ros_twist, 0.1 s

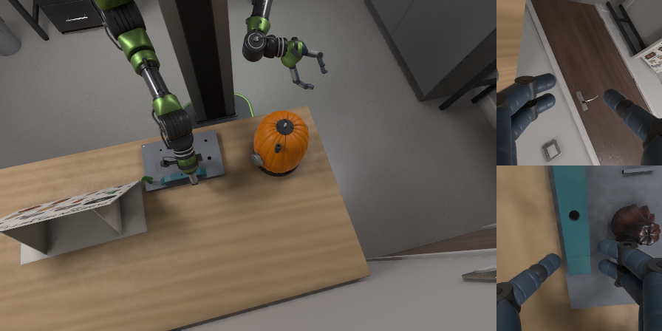R 497 -129 55, -3 0 -100, -100 -1 3, 38, tips 0 -28 146, 12 27 147, -12 27 147. L 316 349 210, 58 62 -52, -41 78 47, 48, tips 0 33 145, 12 -32 146, -12 -32 147. Base. Camera 851 -20 959, -35 9 -93, 23 97 1

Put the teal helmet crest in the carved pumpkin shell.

right_twist: {linear: {x: 0.000, y: 0.000, z: 0.000}, angular: {x: 0.00, y: 0.00, z: 0.00}}
right_gripper: {position: 0.033}
right_thumb: {thumb_x: 0.000, thumb_y: 0.054, thumb_z: -0.001}
right_index: {index_x: 0.000, index_y: -0.057, index_z: -0.003}
right_middle: {middle_x: 0.000, middle_y: -0.042, middle_z: 0.001}
left_twist: {linear: {x: 0.000, y: 0.000, z: 0.000}, angular: {x: 0.00, y: 0.00, z: 0.00}}
left_gripper: {position: 0.048}
left_thumb: {thumb_x: 0.000, thumb_y: 0.000, thumb_z: 0.000}
left_index: {index_x: 0.000, index_y: 0.000, index_z: 0.000}
left_middle: {middle_x: 0.000, middle_y: 0.000, middle_z: 0.000}
cmd_vel: {linear: {x: 0.000, y: 0.000}, angular: {z: 0.00}}
